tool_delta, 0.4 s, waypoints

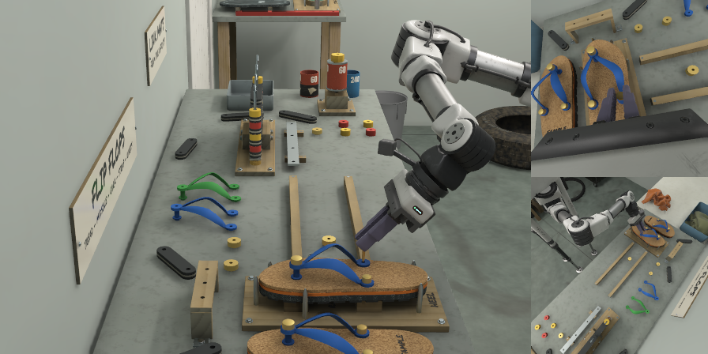R 160 606 1209, -68 73 2, 2 0 100, 13. Camera 711, 0 38 93, 100 0 0

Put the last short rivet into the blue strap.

R495500506500500500487
